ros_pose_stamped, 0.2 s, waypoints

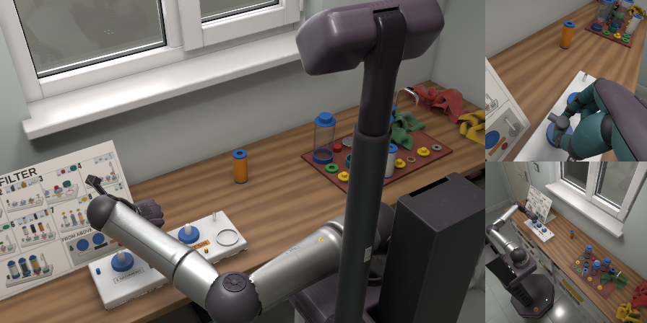R 469 387 944, 40 8 -91, 19 -98 0, 7, tips 16 33 124, 16 63 125, 6 45 63, -10 43 56, -22 42 51. Base. Camera -507 595 1868, 70 -37 -61, -49 -87 -4
pose: {position: {x: 0.4692, y: 0.3867, z: 0.9440}, orientation: {x: -0.973, y: -0.094, z: -0.208, w: 0.019}}
gripper: {position: 0.0066}
thumb: {thumb_x: 0.0162, thumb_y: 0.0326, thumb_z: 0.1241}
index: {index_x: 0.0157, index_y: 0.0630, index_z: 0.1253}
middle: {middle_x: 0.0064, middle_y: 0.0454, middle_z: 0.0626}
ring: {ring_x: -0.0101, ring_y: 0.0432, ring_z: 0.0557}
little: {little_x: -0.0221, little_y: 0.0423, little_z: 0.0508}
base: {forward: 0.0000, left: 0.0000, turn_left: 0.000}

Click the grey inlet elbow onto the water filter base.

pose: {position: {x: 0.4696, y: 0.4535, z: 0.9353}, orientation: {x: -0.973, y: -0.095, z: -0.208, w: 0.022}}
gripper: {position: 0.0000}
thumb: {thumb_x: 0.0173, thumb_y: 0.0436, thumb_z: 0.1210}
index: {index_x: 0.0173, index_y: 0.0518, index_z: 0.1221}
middle: {middle_x: 0.0064, middle_y: 0.0450, middle_z: 0.0628}
ring: {ring_x: -0.0104, ring_y: 0.0426, ring_z: 0.0560}
little: {little_x: -0.0217, little_y: 0.0423, little_z: 0.0507}
base: {forward: -0.0001, left: -0.0001, turn_left: 0.000}
